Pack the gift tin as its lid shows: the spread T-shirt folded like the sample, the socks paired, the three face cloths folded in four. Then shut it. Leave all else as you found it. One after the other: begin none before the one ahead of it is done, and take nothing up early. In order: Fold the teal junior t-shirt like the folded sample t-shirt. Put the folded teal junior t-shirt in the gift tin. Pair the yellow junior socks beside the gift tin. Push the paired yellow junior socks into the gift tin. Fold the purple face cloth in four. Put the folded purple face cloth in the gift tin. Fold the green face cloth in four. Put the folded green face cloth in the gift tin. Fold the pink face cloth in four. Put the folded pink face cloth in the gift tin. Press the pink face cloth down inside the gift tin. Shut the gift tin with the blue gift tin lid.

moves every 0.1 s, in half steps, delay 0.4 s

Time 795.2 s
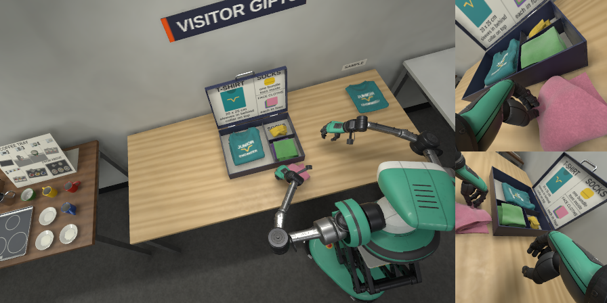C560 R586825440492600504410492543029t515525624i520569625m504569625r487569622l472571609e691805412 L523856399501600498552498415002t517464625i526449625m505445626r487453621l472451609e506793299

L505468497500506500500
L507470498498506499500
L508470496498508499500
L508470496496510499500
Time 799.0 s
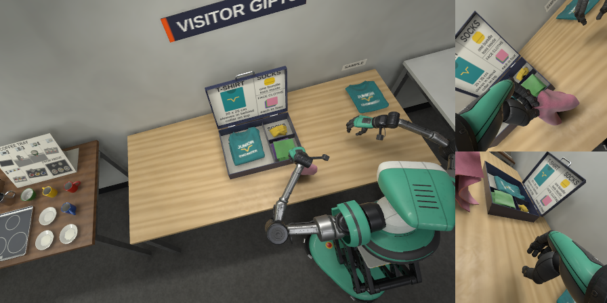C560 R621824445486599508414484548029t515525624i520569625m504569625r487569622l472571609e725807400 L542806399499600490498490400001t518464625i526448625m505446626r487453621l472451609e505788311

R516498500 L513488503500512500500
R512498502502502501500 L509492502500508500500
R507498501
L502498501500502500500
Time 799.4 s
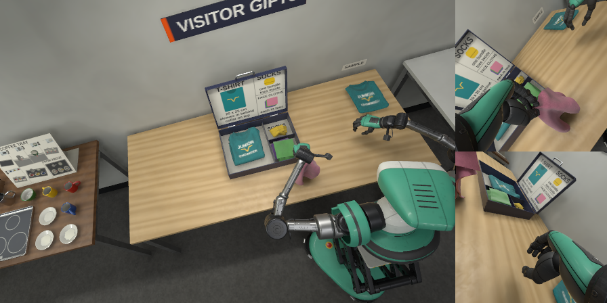C560 R628823446483598511416480551029t515525624i520569625m504569625r487569622l472571609e731807396 L546801400498600491484490402001t519464625i526448625m505447626r487453621l472451609e504787316

hold
hold
hold
hold
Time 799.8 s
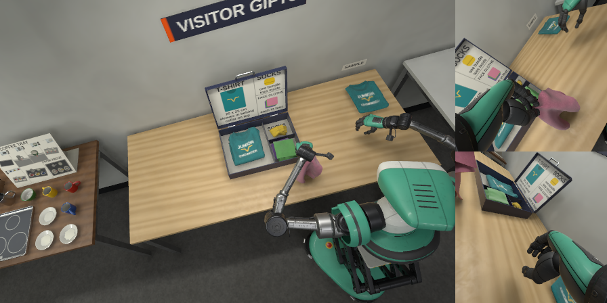C560 R630823446482598512417479552029t515525624i520569625m504569625r487569622l472571609e733807394 L548799401498600491479490403001t519464625i526448626m505447626r487453621l472451609e504786318

hold
hold
hold
hold
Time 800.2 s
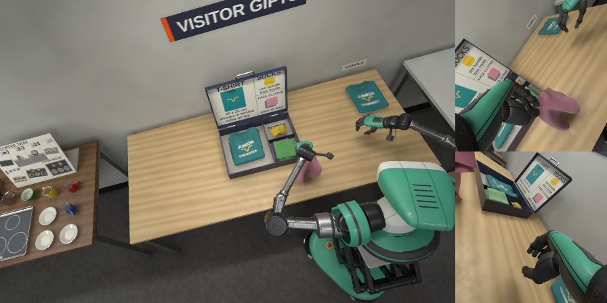C560 R630823446482598512417479552029t515525624i520569625m504569625r487569622l472571609e733807394 L548799401498600491479490403001t519464625i526448626m505447626r487453621l472451609e504786318

hold
hold
hold
hold
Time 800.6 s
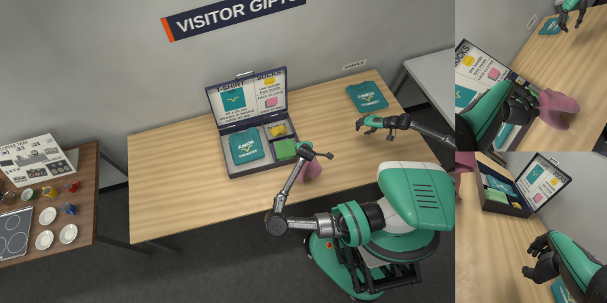C560 R630823446482598512417479552029t515525624i520569625m504569625r487569622l472571609e733807394 L548799401498600491479490403001t519464625i526448626m505447626r487453621l472451609e504786318

hold
hold
hold
hold
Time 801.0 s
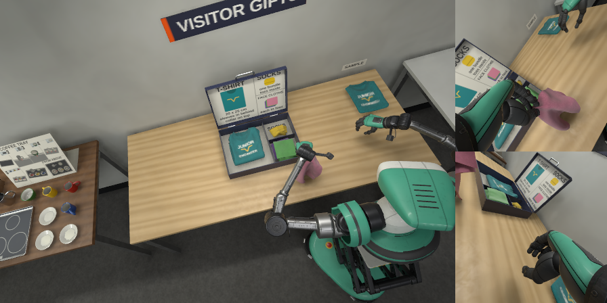C560 R630823446482598512417479552029t515525624i520569625m504569625r487569622l472571609e733807394 L548799401498600491479490403001t519464625i526448626m505447626r487453621l472451609e504786318

hold
hold
hold
hold
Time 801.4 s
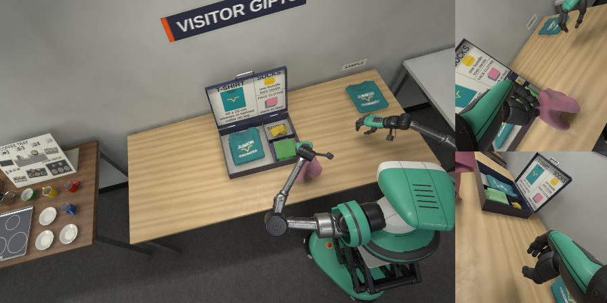C560 R630823446482598512417479552029t515525624i520569625m504569625r487569622l472571609e733807394 L548799401498600491479490403001t519464625i526448626m505447626r487453621l472451609e504786318

R501500498 L503498500500504500500
R505500497 L506498499500508500500
R508500496 L511500499499510502500e499494504
R514498496 L514500499497514500500e499494507
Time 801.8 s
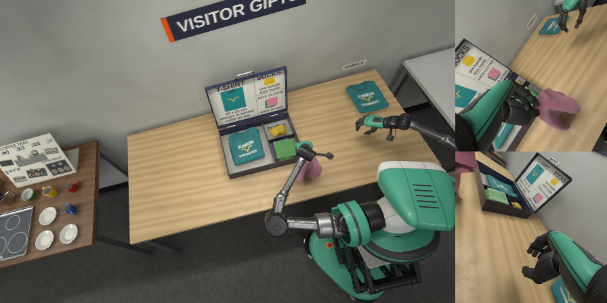C560 R630823446482598512417479552029t515525624i520569625m504569625r487569622l472571609e733807394 L548799401498600491479490403001t519464625i526448626m505447626r487453621l472451609e504786318

R517498496 L518498500497516500500e500496513
R519502493 L520500501497518500500e500498516
R521500494 L522500502499520502500e500496518
R522498492 L522500502499520502500e502494517
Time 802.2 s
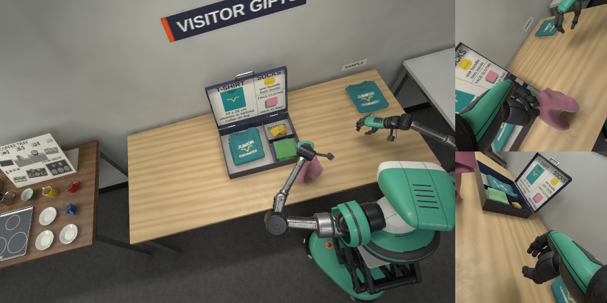C560 R632823445482598512417479552029t515525624i520569625m504569625r487569622l472571609e734806393 L550799401496599490472489405001t519464625i526448626m505447626r487453621l472451609e505786319

R523498491 L522502502497520500500
R525498492 L522500502497518500500
R526500491 L523502504499518502500
R528500492 L525500505499520502500t500466484
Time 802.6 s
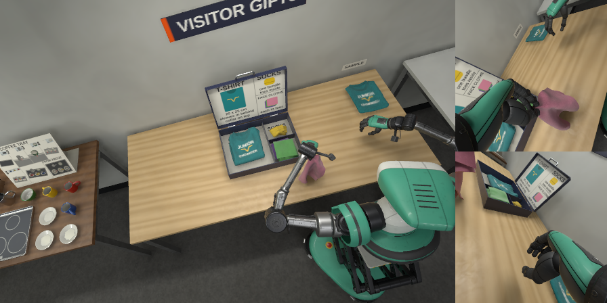C560 R636823444482598512417479552029t515525624i520569625m504569625r487569622l472571609e738805390 L554800401494599489459488410001t519464625i526448626m505447626r487453621l472451609e505785322

R528500492 L525502505497520500500
R529500490 L526502503497520500500
R530498489 L525502505499518502500
R532498490 L526502506497518503500
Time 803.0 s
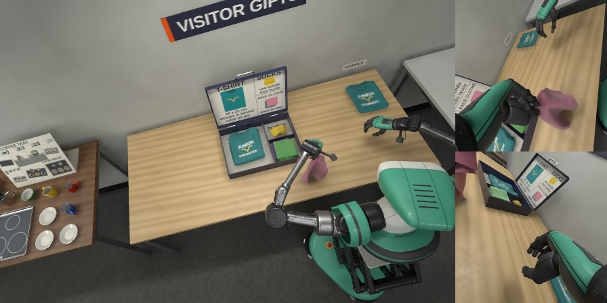C560 R642823442482598512417479552029t515525624i520569625m504569625r487569622l472571609e742803385 L559800402492599489447486416001t520463625i526448626m505447626r487453621l472451609e505784327

R533500488 L527504505497520503500
R536502488 L528508507497520503500
R539500488 L529514512497518503500
R543500486 L530522514496518505500
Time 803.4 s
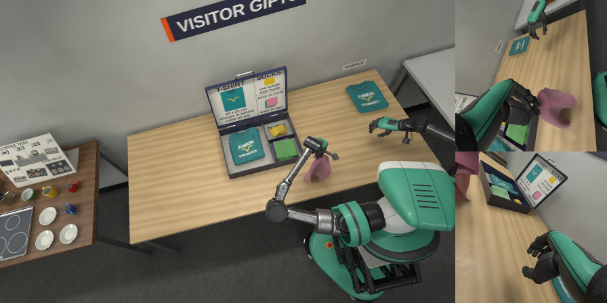C560 R648823440482598512417479552029t515525624i520569625m504569625r487569622l472571609e747801379 L564800403489599488436484425001t520463625i526448626m505448626r487453621l472451609e507784332

R547502484 L530528517496518505500
R547502484 L531530518497518503500e513500534
R544502485 L532532521497518503500e515500536
R541502488 L532532521496518505500e515500536
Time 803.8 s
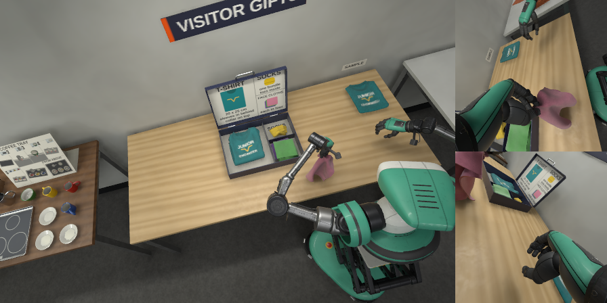C560 R656823438482598512417479552029t515525624i520569625m504569625r487569622l472571609e752796370 L570804406485598487427480435000t521463625i526448626m505448626r487453621l472451609e509784339

R537502490 L530532520496518505500e518504538
R532504490 L530530520499514504500
R528502492 L532530521499510504500
R526502493502500501500 L533532520497508503500
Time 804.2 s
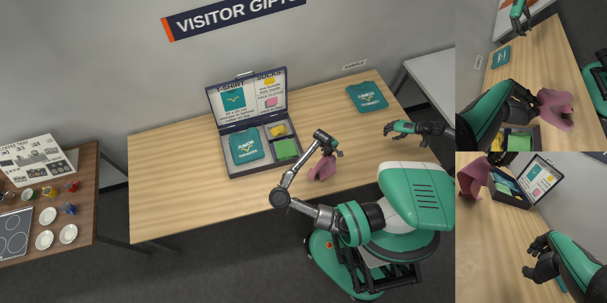C560 R666824435482598512417479552029t515525624i520569625m504569625r487569622l472571609e756788360 L577810410480597487419476446000t521463625i526448626m505448625r487453621l472451609e512784347

R525502492 L533532520497508503500
R523502491500500503500 L532532521499508504500
R522502492 L533532523499508504500
R521502494502500501500 L532532524499508504500
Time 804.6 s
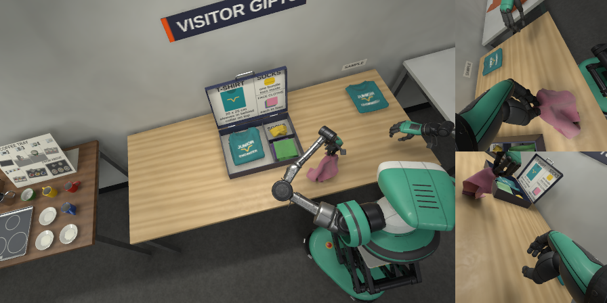C560 R672825433482598512417478552029t515525624i520569625m504569625r487569622l472571609e757784353 L583817414476596487416473453000t521463625i526448626m505449625r487453621l472451609e516785355

R518502497 L532530524500508503500
R515502497 L533530523500508503500
R513500497500500503500 L535530524499506504500
R511500499 L534528525499506504500
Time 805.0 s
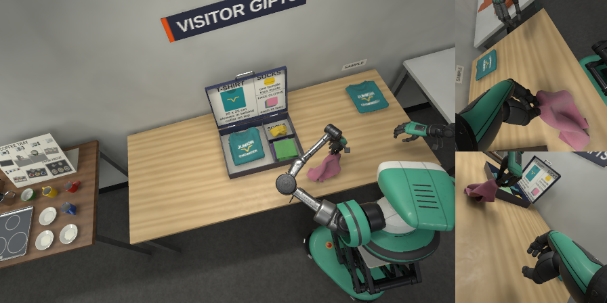C560 R677825432480597513418476552029t515525624i520569625m504569625r487569622l472571609e758781347 L590824419472595487414469459000t521463625i526448626m505449625r487453621l472451609e522787363

R510500501 L534528525499506504500e534500531
L534528525499506504500
R504500501 L534526525499506504500
R504500501502500501500 L534526525499506504500
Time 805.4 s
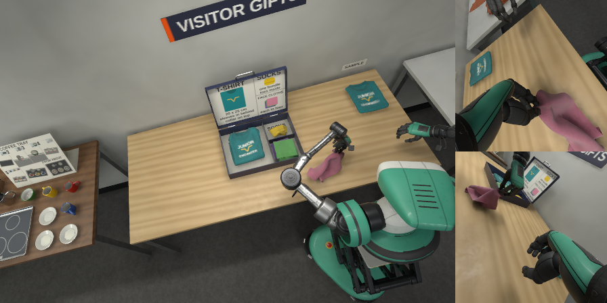C560 R680825431479597513418475552029t515525624i520569625m504569625r487569622l472571609e758780344 L597830425469594487413466463000t521463625i526448626m505449625r487453621l472451609e528789370

R506500499 L535524527499504504500
R506498499 L535524527499504504500
R504498501 L535524527499506504500
R504498501 L535524527500506503500
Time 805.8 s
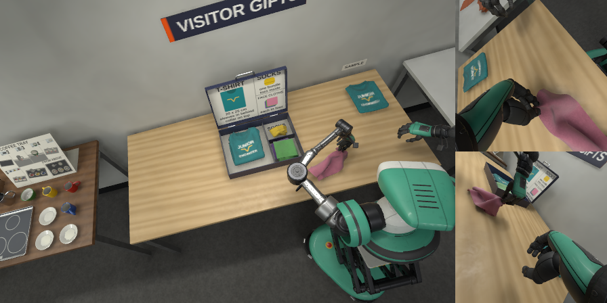C560 R681826432479597514418475552029t515525624i520569625m504569625r487569622l472571609e758780344 L604836430465593487413463467000t521463625i526448626m505449625r487453621l472451609e536790377

R504500501 L537522528500504503500
R504500501502500501500 L535520529500504503500
L535518529500504503500
R503500500 L535518527500506500500e548502517
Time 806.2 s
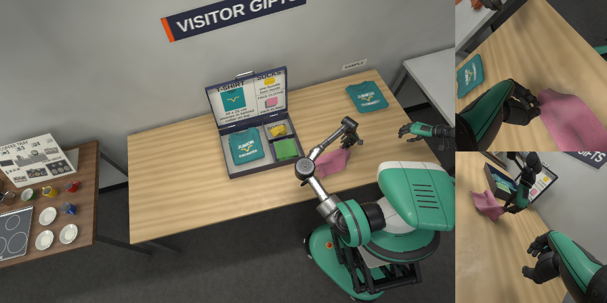C560 R682826432478597514418474551029t515525624i520569625m504569625r487569622l472571609e758780343 L611842436462592487413460471000t521463625i526448626m505449625r487453621l472451609e546792382

R503500500 L537518528
R504498501 L535516529503504500500
R503498500 L532514524503504500500
R503500500 L527512520500504500500
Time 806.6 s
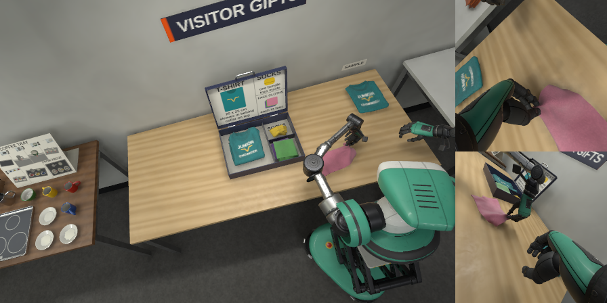C560 R682826432478596515418474551029t515525624i520569625m504569625r487569622l472571609e758780343 L618846442460591488413458474000t521463625i526448626m505449625r487453621l472451609e557793386

R501500498 L518508515
L514506512
L508502506503502500500
hold
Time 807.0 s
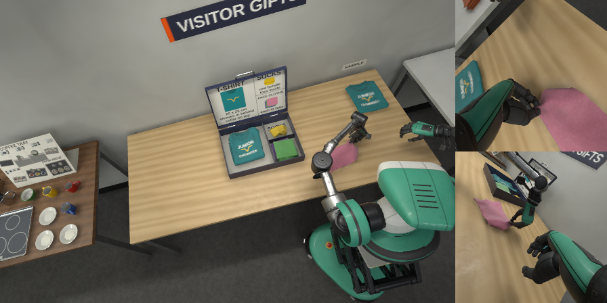C560 R683826432478596514418474551029t515525624i520569625m504569625r487569622l472571609e758780343 L625849448460591489412458476000t521463625i526448626m505449625r487453621l472451609e567794388

hold
hold
L498496499500500497500
L498494499501500496500
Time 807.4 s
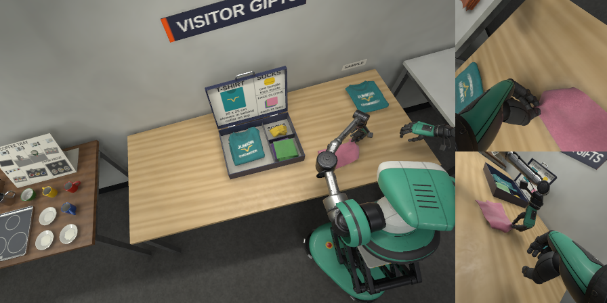C560 R683826432478596514418474551029t515525624i520569625m504569625r487569622l472571609e758779342 L627850449460591490412458477000t521463625i526448626m505449625r487453621l472451609e570795389

L497490497501500493500
L495488496502500491500
L495486496502500488500
L495486496503500487500
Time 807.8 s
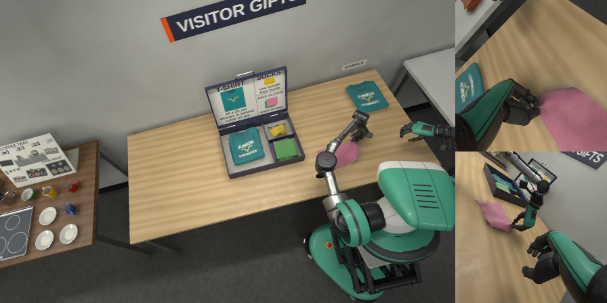C560 R683826432478596514418474551029t515525624i520569625m504569625r487569622l472571609e758779342 L627850449461592490411460477000t521463625i526448626m505449625r487453621l472451609e569795389

L495486496503500487500
L494486495503500487500
L494486498503500487500
L494486498503500487500
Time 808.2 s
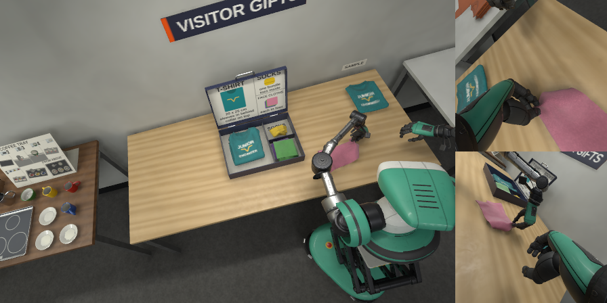C560 R683826432478596514418474551029t515525624i520569625m504569625r487569622l472571609e758779342 L626847449469595492409468476000t522463625i526447626m505449625r487453621l472451609e563795388

L493486496503500487500
L493486496503500487500e472500493
L493486496503500487500
L495486496503500487500
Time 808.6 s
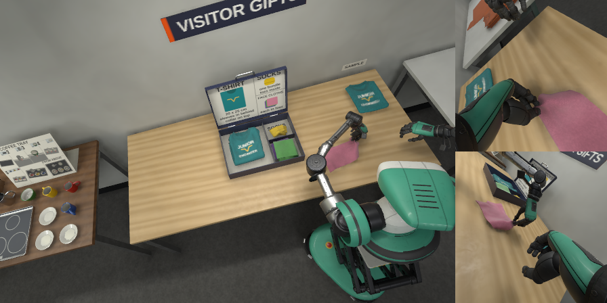C560 R683826432478596514418474551029t515525624i520569625m504569625r487569622l472571609e758779342 L626845448478597494406477475000t522463625i526447626m505449625r487453621l472451609e557797386

L495486496503502487500
L493488496503502487500
L493490496503500487500
L493490496503500487500
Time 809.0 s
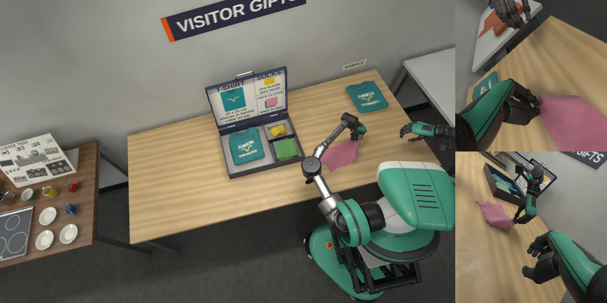C560 R683826432478596514418474551029t515525624i520569625m504569625r487569622l472571609e758780342 L625842448487599497404487474000t522463625i527447626m505449625r487453621l472451609e552797384

L494488498503500487500
L493488496503500487500
L494490495503500487500
L493488496503500487500
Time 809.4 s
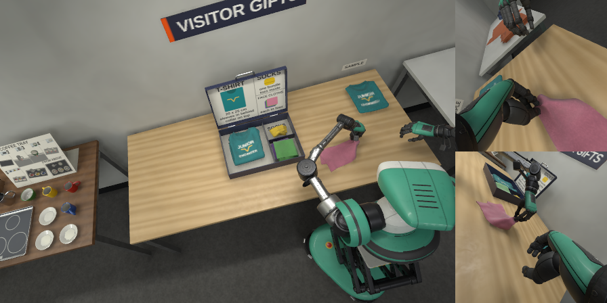C560 R683826432478596514418474551029t515525624i520569625m504569625r487569622l472571609e758780342 L624839447496600500403496475000t522462625i527447626m505449625r487453621l472451609e547800382

L491490495503500487500
L491490495503500487500
L493490496503500487500
L493490496503500487500
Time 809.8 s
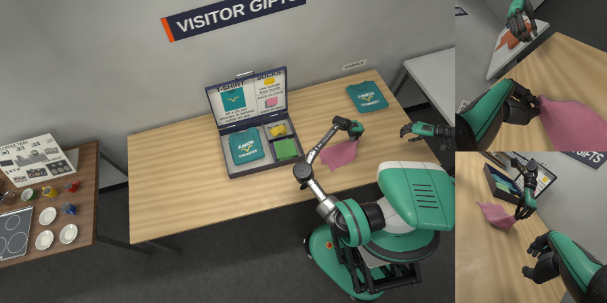C560 R683826432478596514418474551029t515525624i520569625m504569625r487569622l472571609e758780342 L623837447506600502403506475000t522462625i527446626m505448625r487453621l472451609e542802380

L493490496503500487500
L493490496503500487500
L493492496502500488500
L493494496501500490500
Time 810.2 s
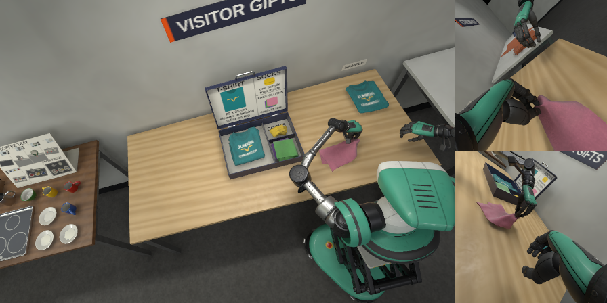C560 R683826432478596514418474551029t515525624i520569625m504569625r487569622l472571609e758780342 L621835446515599505405516475000t522462625i527446626m505448626r487453621l472451609e538805377

L497496497501502493500m500509495
L498496499501502496500
L498498499
L498498499
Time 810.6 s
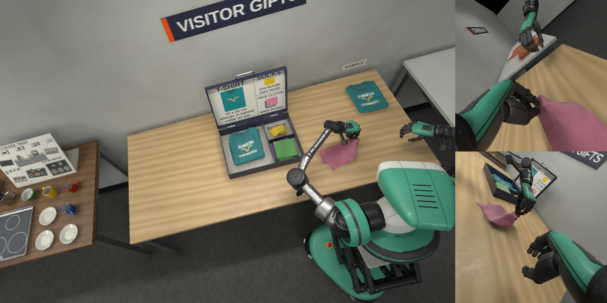C560 R683826432478596514418474551029t515525624i520569625m504569625r487569622l472571609e758780342 L620834445524597506406524475000t521462625i527446626m505448626r487453621l472451609e536808374

hold
hold
hold
L500502500501500498500
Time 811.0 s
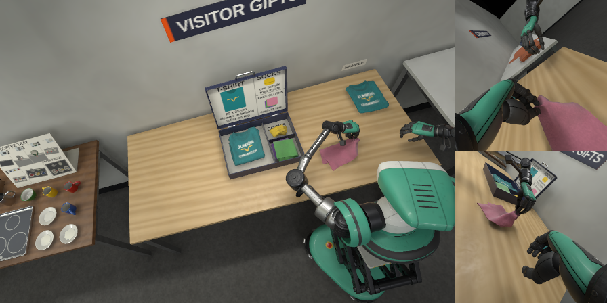C560 R683826432478596514418474551029t515525624i520569625m504569625r487569622l472571609e758780342 L620833445525597506407526476000t521462625i527446626m505448626r487453621l472451609e535808374

L498506499501500496500e494502495
L497512500502500494500
L496514499504500493500
L494518501502500491500
L494520501502500491500
L493522502503500490500
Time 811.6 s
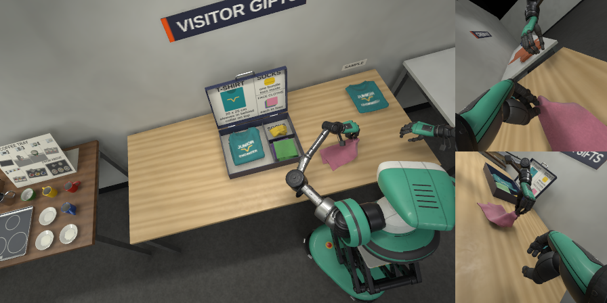C560 R683826432478596514418474551029t515525624i520569625m504569625r487569622l472571609e758780342 L620834445527596507407528476000t521462625i527446626m505448626r487453621l472451609e534809373

L493522502503500490500
L493522502502500491500
L496522502501500493500
L495522503
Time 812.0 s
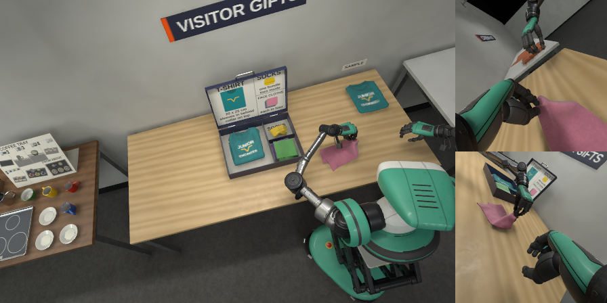C560 R683826432478596514418474551029t515525624i520569625m504569625r487569622l472571609e758780342 L619838445533594509409534476000t521462625i527446626m505448626r487453621l472451609e533814370

L493524502501500496500
L493522502501500496500
L493518502501500496500
L496512502
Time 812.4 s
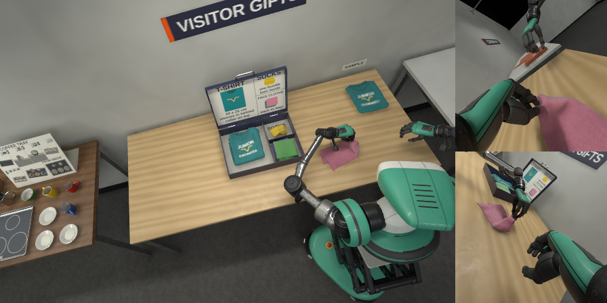C560 R683826432478596514418474551029t515525624i520569625m504569625r487569622l472571609e758780342 L618843446538592510411540477000t521462625i527446626m505448626r487453621l472451609e533818369

L499510502501500498500
hold
hold
hold
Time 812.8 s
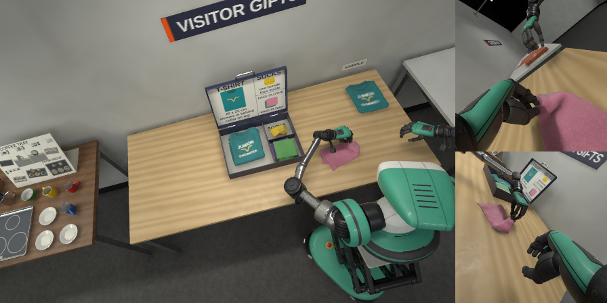C560 R683826432478596514418474551029t515525624i520569625m504569625r487569622l472571609e758780342 L616847446541591511412542477000t521461625i527446626m505448626r487453621l472451609e533821367

L500500500
L502502501499500502500
L504504501499500504500
L506506502498500506500
L507506504499500507500
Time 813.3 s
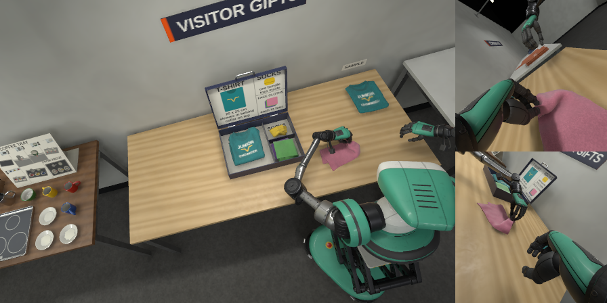C560 R683826432478596514418474551029t515525624i520569625m504569625r487569622l472571609e758780342 L616848447541590511413543477000t521461625i527446626m505448626r487453621l472451609e534821367

L507508504499500507500
L507508504499500507500
L507508504496500507500
L507508504498500509500
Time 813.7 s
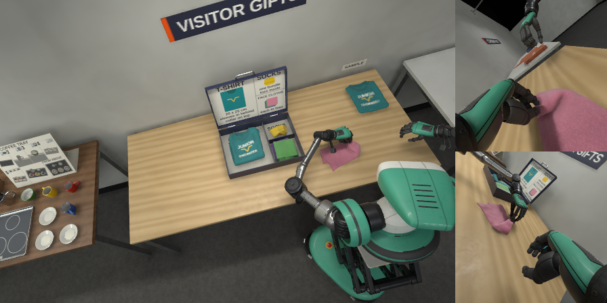C560 R683826432478596514418474551029t515525624i520569625m504569625r487569622l472571609e758780342 L617850447538592510411539477000t521461625i527446626m505448626r487453621l472451609e535820369

L507508504499500507500e507486511
L507508504499500507500
L507508504499500507500
L507506504498500506500
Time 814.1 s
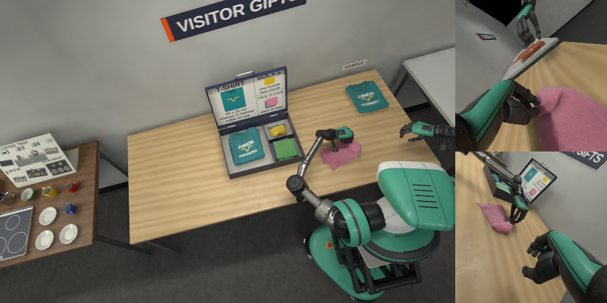C560 R683826432478596514418474551029t515525624i520569625m504569625r487569622l472571609e758780342 L619852448532594508409533476000t521462625i527446626m505448626r487453621l472451609e537819371

L506506502498500506500
L504504501
L503502500500500503500
L502502501
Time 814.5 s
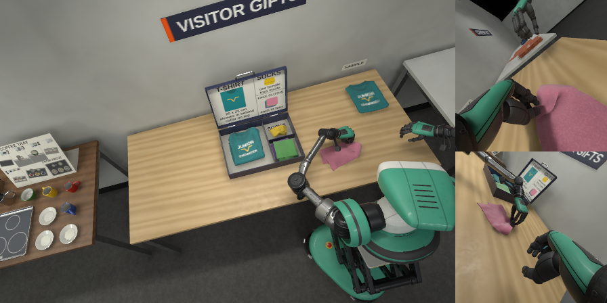C560 R683826432478596514418474551029t515525624i520569625m504569625r487569622l472571609e758779342 L620853449528596507407529476000t521462625i527446626m505448626r487453621l472451609e538817373

hold
hold
hold
hold
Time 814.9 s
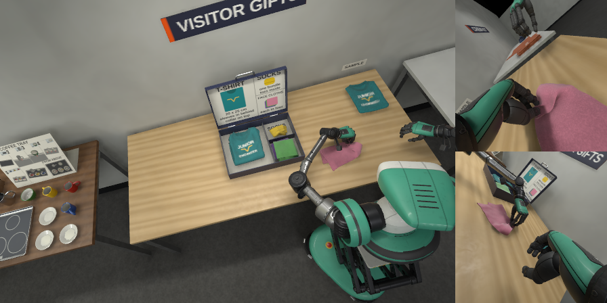C560 R683826432478596514418474551029t515525624i520569625m504569625r487569622l472571609e758779342 L621854449526596507407527475000t521462625i527446626m505448626r487453621l472451609e539816374

Lt498469485m500508495l500499500
Lt497479490i494512494m500502497r499494501l499495501
Lt495500498i495496499m500490500r499483502l498485501
Lt494514500i496486500m500484501r500475502l500479500
Lt495517501i498484500m500487500r500483499
Lt497518500i498486499m500489499r501491498
L500498500t498513499i499494499m500495499l501495499
Lt498509499i499499500m500497500
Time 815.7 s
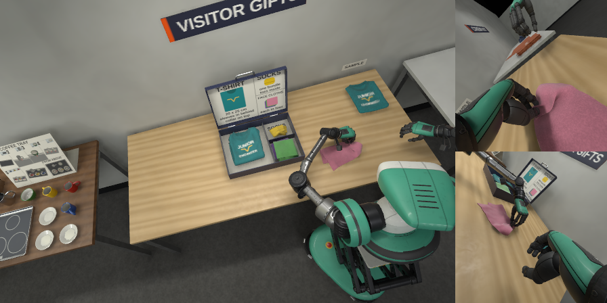C560 R683826432478596514418474551029t515525624i520569625m504569625r487569622l472571609e758779342 L621854449526596507407526475005t518462624i523442626m504442625r486442623l470442610e539816374

Lt499506500
Lt500501500i500499500r500501500l500501500
Lt501490500i500503499m500501500r500504500l500504500
Lt502482497i500507498m500503499
